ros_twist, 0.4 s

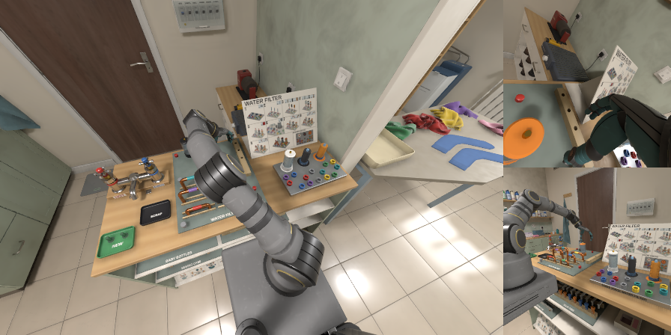R 597 73 1008, 0 0 -100, 47 -88 0, 66, tips 12 0 105, 18 78 106, 3 78 105. Base. Head -19 51. Camera 12 135 1543, 60 -20 -78, -32 -95 0

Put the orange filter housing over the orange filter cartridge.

twist: {linear: {x: 0.052, y: 0.115, z: -0.034}, angular: {x: 0.00, y: 0.00, z: 0.51}}
gripper: {position: 0.065}
thumb: {thumb_x: 0.000, thumb_y: 0.000, thumb_z: 0.000}
index: {index_x: 0.000, index_y: 0.000, index_z: 0.000}
middle: {middle_x: 0.000, middle_y: 0.000, middle_z: 0.000}
cmd_vel: {linear: {x: 0.000, y: 0.000}, angular: {z: 0.000}}
head: {pan: 0.00, tilt: 0.00}
